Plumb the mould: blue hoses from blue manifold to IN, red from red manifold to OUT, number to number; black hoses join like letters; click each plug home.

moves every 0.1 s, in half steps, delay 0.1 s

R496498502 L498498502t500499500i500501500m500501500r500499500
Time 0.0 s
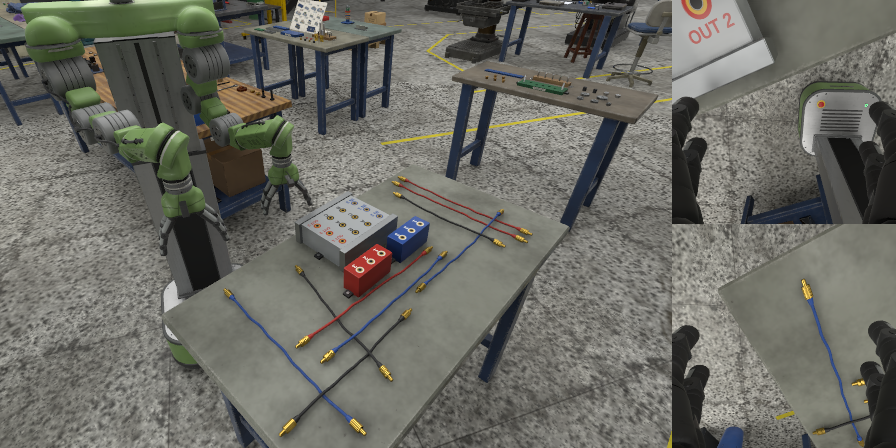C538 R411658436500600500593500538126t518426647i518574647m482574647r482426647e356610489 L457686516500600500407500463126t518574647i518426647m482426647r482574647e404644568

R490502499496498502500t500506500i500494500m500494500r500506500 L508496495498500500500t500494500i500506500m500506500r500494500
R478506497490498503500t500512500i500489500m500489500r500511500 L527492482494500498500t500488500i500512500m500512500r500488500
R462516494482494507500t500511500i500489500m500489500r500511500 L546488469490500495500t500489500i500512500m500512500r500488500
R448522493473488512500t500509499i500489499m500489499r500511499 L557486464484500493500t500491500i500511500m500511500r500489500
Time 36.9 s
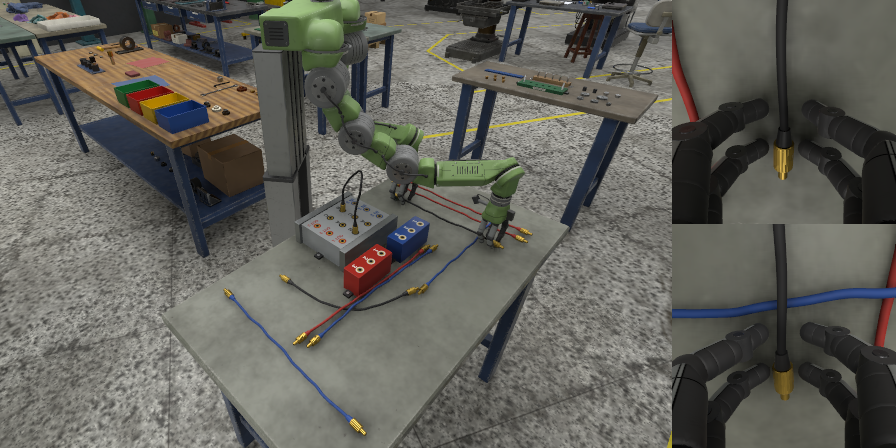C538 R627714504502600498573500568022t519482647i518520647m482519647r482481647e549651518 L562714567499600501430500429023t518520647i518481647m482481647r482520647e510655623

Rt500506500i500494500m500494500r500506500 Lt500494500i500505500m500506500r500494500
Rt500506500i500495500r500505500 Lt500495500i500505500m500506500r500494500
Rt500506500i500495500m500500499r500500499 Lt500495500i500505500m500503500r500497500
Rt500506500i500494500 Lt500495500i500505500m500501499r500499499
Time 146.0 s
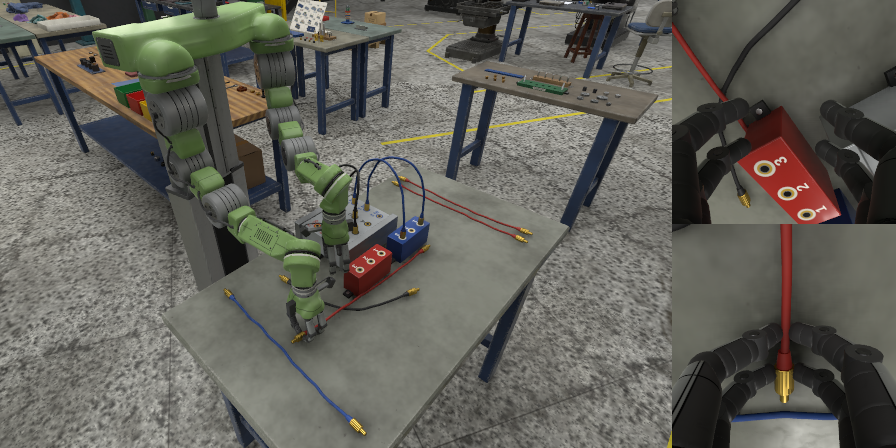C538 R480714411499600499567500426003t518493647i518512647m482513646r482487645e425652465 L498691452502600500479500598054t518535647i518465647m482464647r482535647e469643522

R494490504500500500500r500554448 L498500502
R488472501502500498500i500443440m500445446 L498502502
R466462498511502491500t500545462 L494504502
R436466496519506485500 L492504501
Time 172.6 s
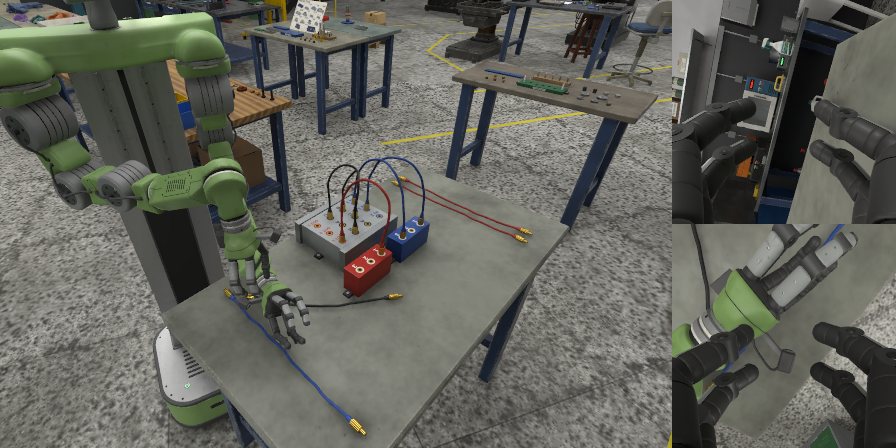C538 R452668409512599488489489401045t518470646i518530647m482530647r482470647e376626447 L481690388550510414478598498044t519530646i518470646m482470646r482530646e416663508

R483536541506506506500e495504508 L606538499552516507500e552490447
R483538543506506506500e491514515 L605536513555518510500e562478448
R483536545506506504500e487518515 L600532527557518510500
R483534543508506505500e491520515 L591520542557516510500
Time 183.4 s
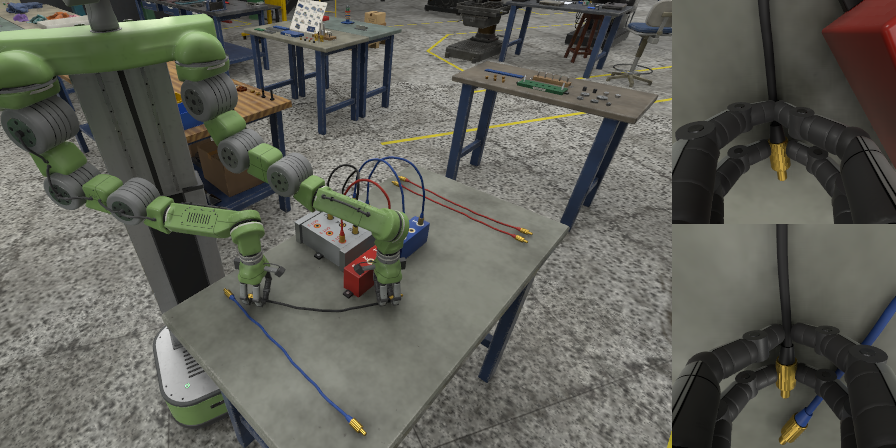C538 R443714440499600500474500403003t518494645i518513646m482514646r482488645e369644458 L533713439502600499483501599000t518497643i518489643m482483645r482509645e467638480

R498464502 L495460492500500498500
R498456504498496496500 L492436473494500496500
R500454506499494492500 L489420455488498493500
R503454508499492488500 L482410441485496491500
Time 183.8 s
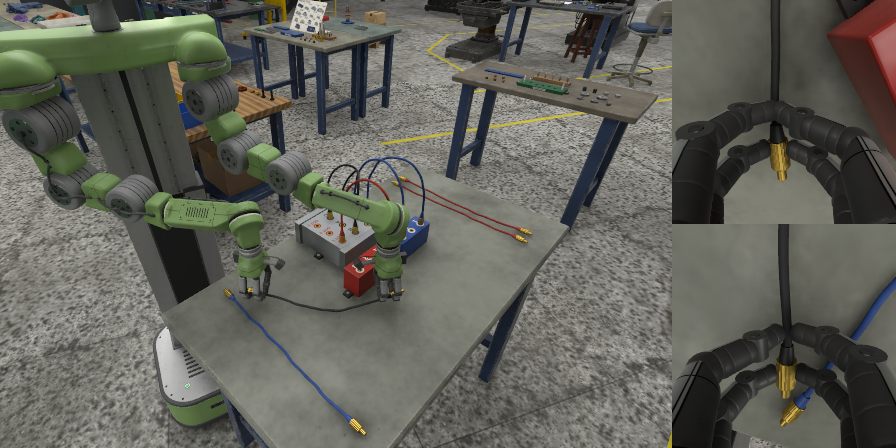C538 R444707440500600500476500403003t518494645i518513646m482514646r482488645e368642458 L533705436504600497483504598000t518497643i518489643m482483645r482509645e466636480

R505456508497490484500 L478410436480494493500t500467468
R509454511497488478500 L470410440476492496500t500471474i500545463m500551460r500451454e478488497
R511452513498486472500 L463410447474488500500t500476480i500539472m500546469r500455464
R511448517498484468500 L456414461474486504500t500482485i500532479m500540476r500461472
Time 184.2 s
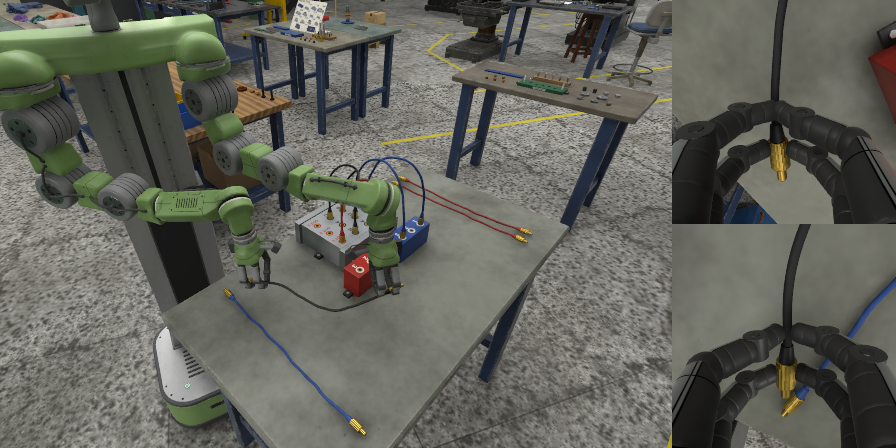C538 R446698442514599499483501401003t518494645i518513646m482514646r482488645e363642460 L528686422509598483478519596000t519497643i518489643m482483645r482509645e461632479

R507444518496484464500 L453418477473484510500t500487489i500524486m500532483r500468480
R505440520499484460500 L452426495473484516500t500493494i500515493m500524490r500476487
R501434520501484458500 L457432507476486523500t500499498i500505498m500515495r500485493
R495426522503484458500 L463436516480490525500t500505502i500494503m500505499r500494498
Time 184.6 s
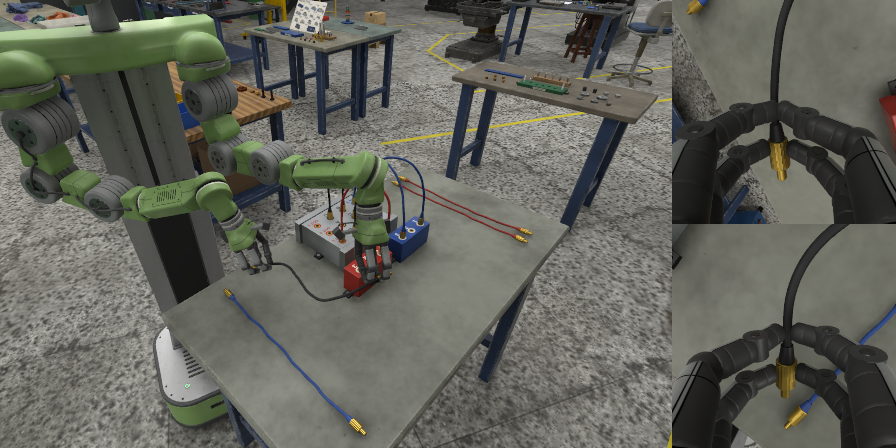C538 R449686446540592501496503400003t519494645i518513646m482514646r482488645e352645462 L519670418505594465466534588000t519501643i518490643m482482646r482509646e456629483

R488420523505484460500 L469434518482494523500t500506502i500492503m500504499r500496499
R482412525506482464500 L469428516485500521500
R474404526506480468500 L469416512487506517500t500492496i500511495m500519492r500482491
R468400528506478476500m500445447 L468410506487512509500t500473482i500537476m500542474r500459470
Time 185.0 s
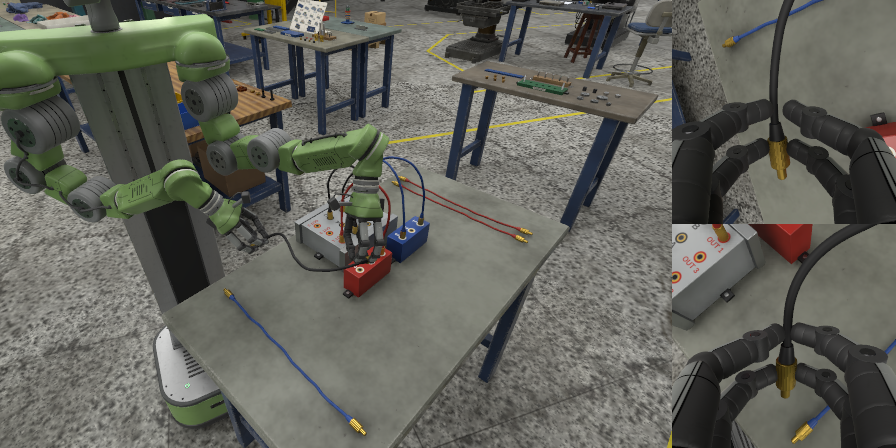C538 R447668451562578510509506401003t519494645i518513646m482514646r482488645e339647464 L513655420492589454458539582007t519506644i518483645m482481647r482510647e454623488

R464400530507478482500 L466406498490516503500t500462468i500550454m500556451r500447446
R462398530507480488500 L463406490492518497500t500468472i500543460m500554453r500449449
R462398528507482492500 L461408483492520493500t500475479i500538470m500539470r500464467
R468406524504484498500 L465424486493518491500t500481484i500532477m500533477r500471476
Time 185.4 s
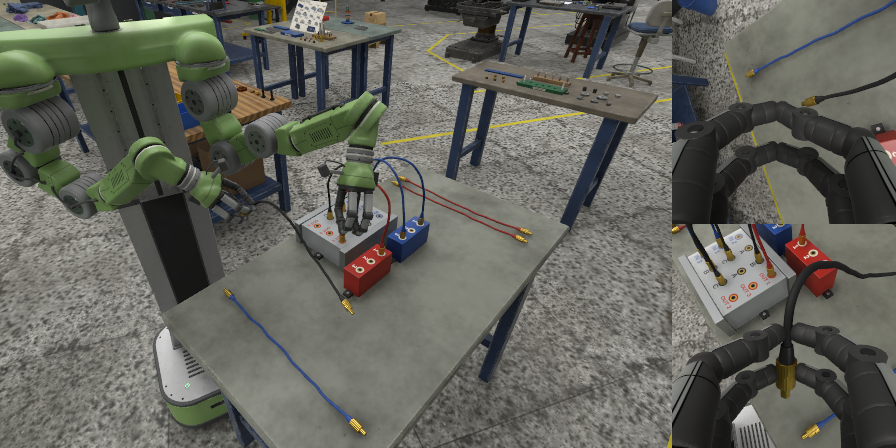C538 R439644458569568524525509404003t519494645i518513646m482514646r482488645e336644465 L505634418486585449469545584000t519498641i518490642m482490642r482499641e453611489

R477420521502488500500 L471444490494514494500t500514505i500489505m500493504r500509505
R487448515 L480470495498508496500t500513505i500491505m500495504r500508505
R493476508 Lt500513505i500490506m500494504
L496496502i500495503m500498502
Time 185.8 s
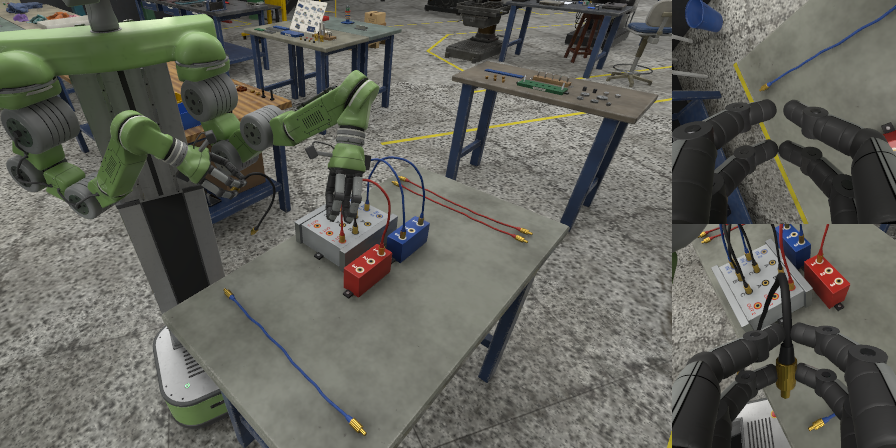C538 R436633461568568528530509405003t519494645i518513646m482514646r482488645e340643463 L501626417486584448476548584009t519509645i518484646m482487645r482505645e452607488

L498498502i500501501m500501501r500500501
Lt499500500i500504499m500503500
Lt500504500i500505499m500504500
Lt500503500i500505499m500504499r500499500
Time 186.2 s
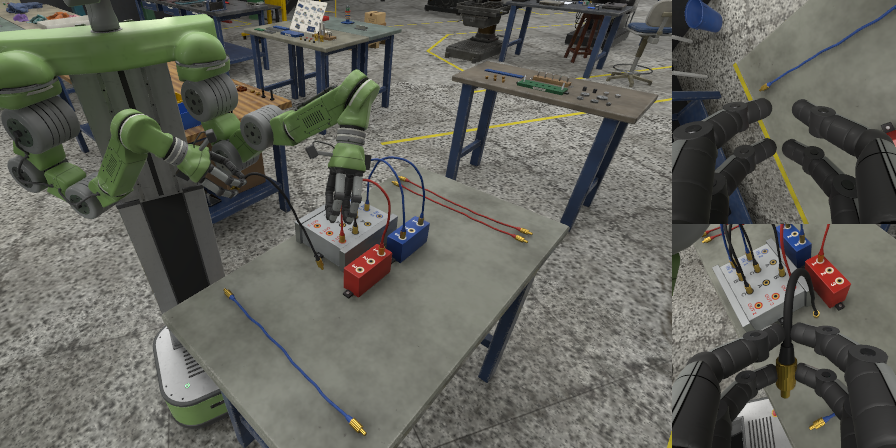C538 R436633461568568528530509405003t519494645i518513646m482514646r482488645e341643463 L501626417485584448476548584014t518513646i518483647m482487647r482506646e452607488

Li500504500m500504500r500499500
Lt500503500i500504500m500504500r500499500
Li500504500m500504500
Li500505500m500505500r500499500
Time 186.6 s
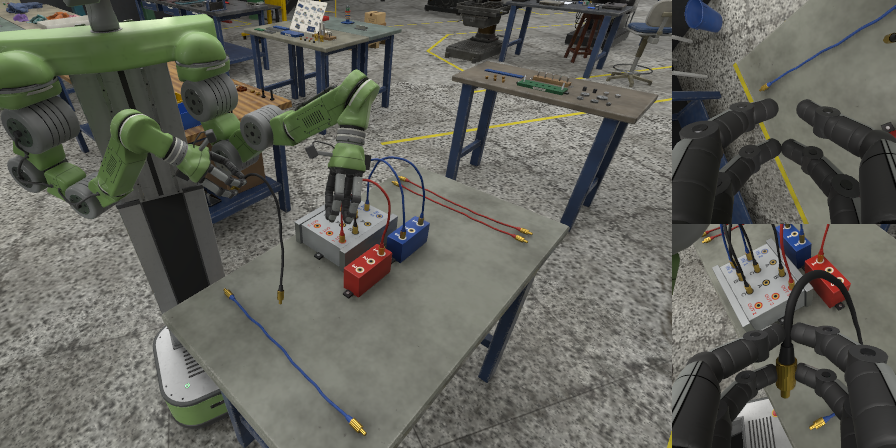C538 R436633461568568528530509405003t519494645i518513646m482514646r482488645e341643463 L501626417485584448476548584013t519518646i518488647m482491647r482506647e452607488

Lt500502501i500505500
Li500505500r500498500
Lt500493498i500511495m500512495r500488495
Lt500473487i500534476m500536475r500463475
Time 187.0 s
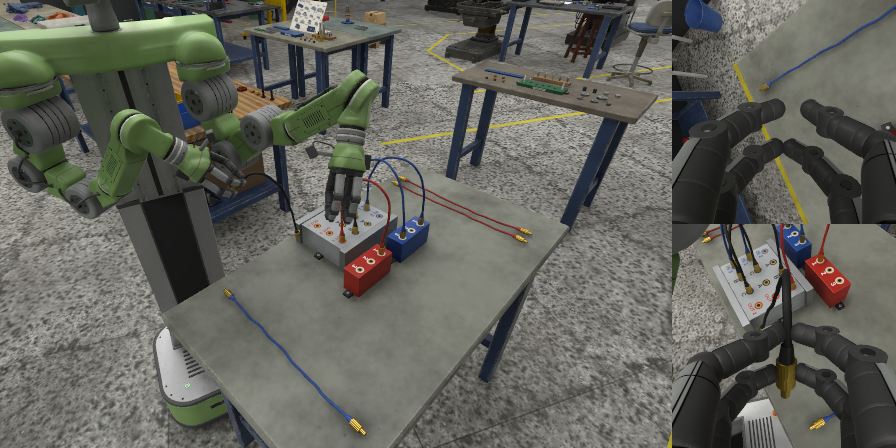C538 R436633461567568528530509405003t519494645i518513646m482514646r482488645e341643463 L501626417485584448476548584010t519520647i518494647m482493647r482507647e452607488

Lt500459473i500547453m500551449r500449449
Lt500502502i500494504m500501500r500499500
Li500492505r500501500
Lm500499500r500502500
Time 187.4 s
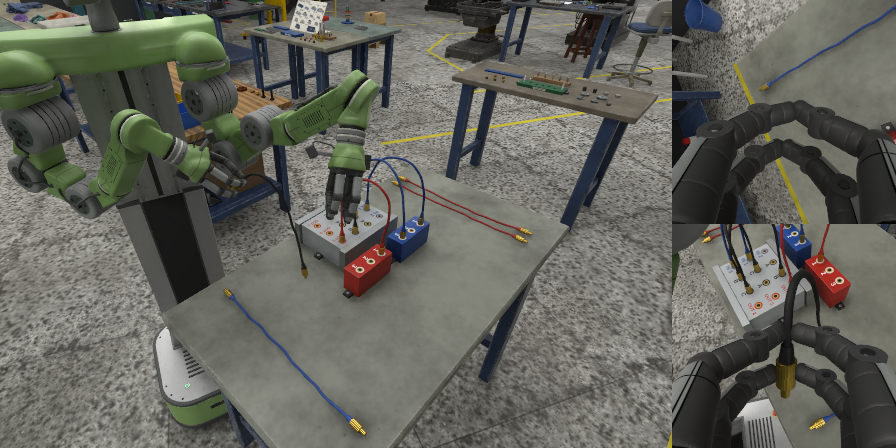C538 R436633461567568528530509405003t519494645i518513646m482514646r482488645e341643463 L501626417485584448476548584000t519513645i518501643m482494647r482505647e452607488

Lt500499500
Lt500497500m500501499
hold
Lt500497501
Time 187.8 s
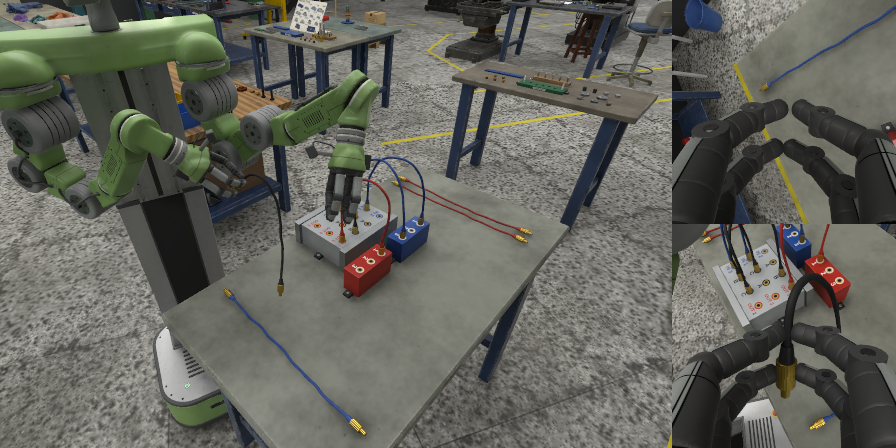C538 R436633461568568528530510405003t519494645i518513646m482514646r482488645e341643463 L501626417485584448476548584001t519512646i518495646m482493647r482507647e452607488

Lt500497501m500502500r500498500
Lt500496501i500500501
Lt500495500
Lt500489495i500514493m500516492r500485492
